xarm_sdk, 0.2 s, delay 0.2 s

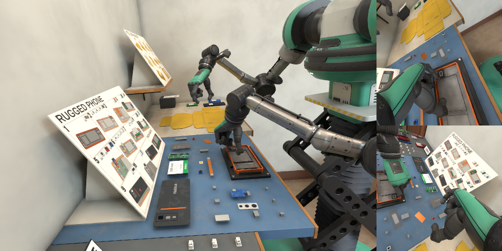R 449 -197 167, -11 12 -99, 74 67 0, 36, tips 15 12 112, 16 82 113, 6 43 74, -10 40 66, -21 39 60. L 369 -2 27, -4 12 -99, -26 96 13, 36, tips 15 -12 112, 15 -82 113, 7 -44 75, -10 -40 66, -21 -39 60. Base. Camera 500 627 349, 2 -95 -32, -100 0 -8
right.set_servo_cartesian([448.6, -197.3, 166.6, 180.0, -9.2, 132.4])
right.set_gripper_position(319)
right.move_thumb(15.5, 11.8, 112.0)
right.move_index(15.5, 82.3, 113.1)
right.move_middle(6.4, 43.4, 73.9)
right.move_ring(-9.6, 40.4, 66.0)
right.move_little(-21.0, 39.2, 59.6)
left.set_servo_cartesian([368.8, -2.1, 27.1, 172.5, -0.2, -165.1])
left.set_gripper_position(318)
left.move_thumb(14.7, -11.8, 111.7)
left.move_index(15.0, -81.6, 112.7)
left.move_middle(6.5, -43.8, 74.6)
left.move_ring(-9.6, -40.1, 65.7)
left.move_little(-20.9, -39.4, 59.5)
base.move(0.0, 0.0, 0.0)

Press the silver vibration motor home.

right.set_gripper_position(317)
right.move_thumb(15.4, 11.7, 112.0)
right.move_middle(6.3, 43.6, 73.3)
right.move_ring(-9.7, 40.5, 66.0)
right.move_little(-20.8, 39.2, 59.2)
left.set_servo_cartesian([368.9, -1.7, 25.2, 172.0, 0.0, -164.9])
left.set_gripper_position(317)
left.move_thumb(14.6, -11.7, 111.6)
left.move_index(15.1, -81.5, 112.8)
left.move_middle(6.5, -43.9, 74.7)
left.move_ring(-9.7, -40.4, 65.3)
left.move_little(-20.7, -39.3, 59.6)
base.move(0.2, -0.2, 0.0)
